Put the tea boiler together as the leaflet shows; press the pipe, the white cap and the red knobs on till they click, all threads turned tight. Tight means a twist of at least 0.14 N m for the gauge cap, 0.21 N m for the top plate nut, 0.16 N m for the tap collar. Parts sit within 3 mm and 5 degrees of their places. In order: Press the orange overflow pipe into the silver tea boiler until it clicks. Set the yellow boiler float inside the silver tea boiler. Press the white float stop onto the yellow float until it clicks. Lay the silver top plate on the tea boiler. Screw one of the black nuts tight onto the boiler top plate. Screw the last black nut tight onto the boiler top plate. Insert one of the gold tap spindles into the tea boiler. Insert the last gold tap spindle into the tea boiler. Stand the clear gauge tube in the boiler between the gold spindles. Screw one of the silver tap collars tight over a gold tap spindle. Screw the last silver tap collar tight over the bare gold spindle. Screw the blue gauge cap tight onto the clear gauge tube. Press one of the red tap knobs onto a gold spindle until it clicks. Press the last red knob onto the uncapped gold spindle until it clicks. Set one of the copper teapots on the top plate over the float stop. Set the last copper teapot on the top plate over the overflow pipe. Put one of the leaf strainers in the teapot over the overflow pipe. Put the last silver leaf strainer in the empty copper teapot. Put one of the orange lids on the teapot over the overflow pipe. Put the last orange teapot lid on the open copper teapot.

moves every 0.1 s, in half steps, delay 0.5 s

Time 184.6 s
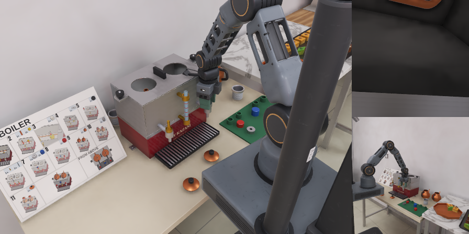C539 R521682485500600500536500593043e545566436

R500500500500392500500
R500500500500432500500
R500500500500476500500
hold
hold
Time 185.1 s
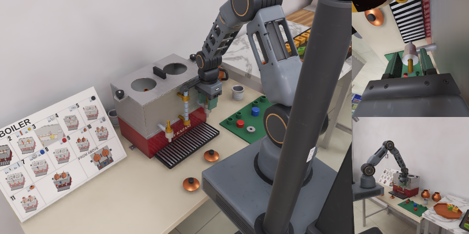C539 R521682485500600500432500574043e545566436

R500500500500500500460
R500500500500500500460
R500500500500500500460
R500500500500500500460
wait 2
R500500500500524500500
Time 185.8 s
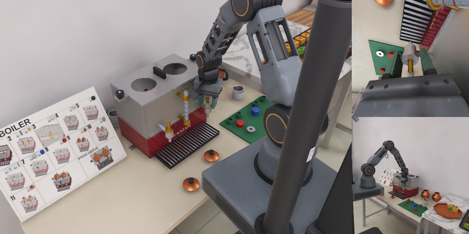C539 R521682485500600500408500540043e545566436

R500500500500566500500
R500500500500594500500
R500500500500600500500
R500500500500602500500
R500500500500602500500
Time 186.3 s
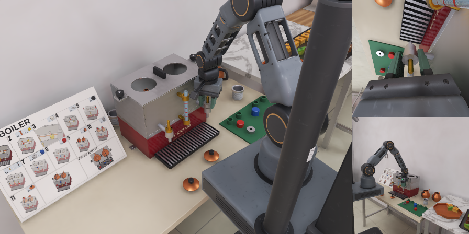C539 R521682485500600500408500540034e545566436

R500500500500602500500
R500500500500602500500
R500500500500602500500
R500500500500604500500
R500500500500604500500
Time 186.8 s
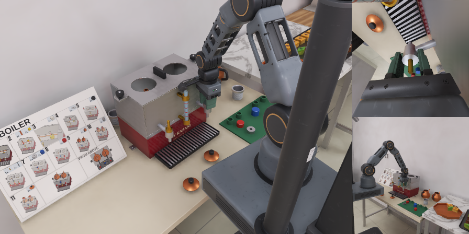C539 R521682485500600500466500594034e545566436

R500500500500602500500
R500500500502602501500
R500500500502602501500
R500500500500602500500
R500500500500602500500
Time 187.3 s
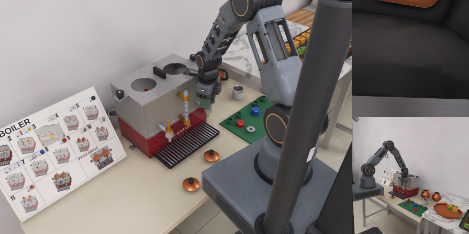C539 R521682485500600500559500581034e545566436

R500500500500580500500
R500500500500538500500
hold
hold
R500500500500500500510
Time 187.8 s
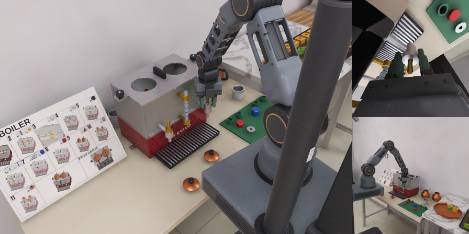C539 R521682485500600500600500497034e545566436

R500500500500500500509
hold
hold
hold
hold
R500500500500492500500
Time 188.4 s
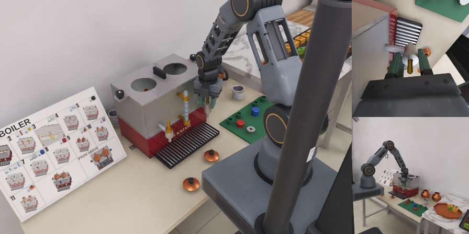C539 R521683485500600500592500461034e545566436

R500500500500450500500
R500500500500406500500
R500500500500388500500
R500500500500384500500
R500500500500382500500
R500500500500382500500
